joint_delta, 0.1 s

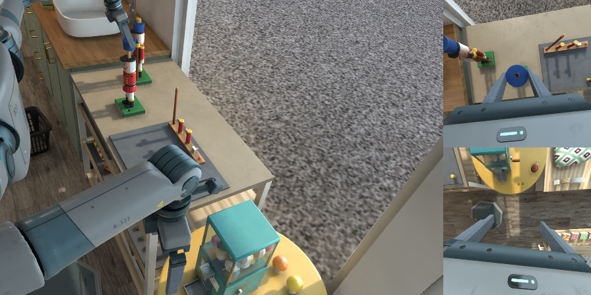R joints 3 116 7 117 118 -87 27, 408 -495 483, 0 0 -100, 0 -100 0, 128. L joints 100 91 -90 106 84 -82 27, 511 631 371, 33 7 -94, 21 -98 0, 57. Torso joints 896. Base. Camera 284 -872 1168, 35 66 -67, 93 -33 16

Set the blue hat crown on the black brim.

L494501496501497510500490 B500500500
